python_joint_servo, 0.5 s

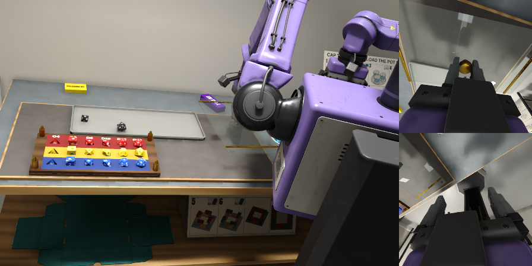R joints 120 19 86 108 86 105 -126, 358 19 1113, 0 0 -100, 0 -100 0, 94. L joints 151 -5 -4 116 21 -41 -64, 453 253 958, 0 0 -100, -91 -42 0, 27. Torso joints 770. Base. Camera -661 318 1519, 86 3 -50, 15 -97 19
right.servo_j([2.100, 0.337, 1.494, 1.892, 1.501, 1.833, -2.198])
right.gripper.move(0.094)
left.servo_j([2.633, -0.079, -0.063, 2.029, 0.365, -0.708, -1.118])
left.gripper.move(0.027)
torso.move(0.770)
base.move(0.000, 0.000, 0.000)

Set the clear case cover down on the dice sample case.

right.servo_j([2.101, 0.338, 1.494, 1.894, 1.501, 1.832, -2.197])
left.servo_j([2.813, -0.010, -0.322, 2.213, 0.384, -0.727, -1.030])
left.gripper.move(0.014)
